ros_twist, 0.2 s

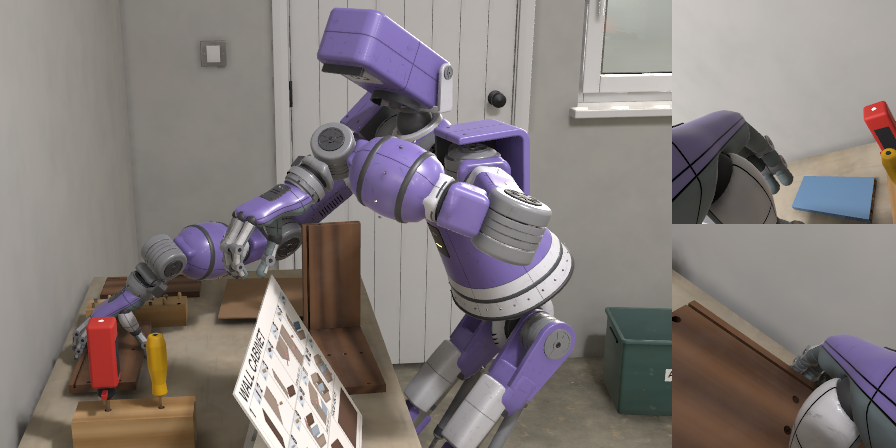R 687 -113 19, 2 -1 -100, 97 -26 2, 96, tips 15 -17 119, 22 113 120, 4 113 121, -13 112 119. L 520 321 323, 25 6 -97, -93 -25 -26, 34, tips 15 -22 124, 21 -71 125, 4 -71 125, -13 -71 121. Base. Camera 845 1588 791, -33 -90 -29, -94 35 -1

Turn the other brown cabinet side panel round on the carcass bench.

right_twist: {linear: {x: 0.000, y: 0.002, z: -0.018}, angular: {x: 0.00, y: 0.00, z: 0.00}}
right_gripper: {position: 0.096}
right_thumb: {thumb_x: 0.000, thumb_y: 0.000, thumb_z: 0.000}
right_index: {index_x: 0.000, index_y: 0.000, index_z: 0.000}
right_middle: {middle_x: 0.000, middle_y: 0.000, middle_z: 0.000}
right_ring: {ring_x: 0.000, ring_y: 0.000, ring_z: 0.000}
left_twist: {linear: {x: 0.000, y: 0.000, z: 0.000}, angular: {x: 0.00, y: 0.00, z: 0.00}}
left_gripper: {position: 0.034}
left_thumb: {thumb_x: 0.000, thumb_y: 0.000, thumb_z: 0.000}
left_index: {index_x: 0.000, index_y: 0.000, index_z: 0.000}
left_middle: {middle_x: 0.000, middle_y: 0.000, middle_z: 0.000}
left_ring: {ring_x: 0.000, ring_y: 0.000, ring_z: 0.000}
cmd_vel: {linear: {x: 0.000, y: 0.000}, angular: {z: 0.00}}
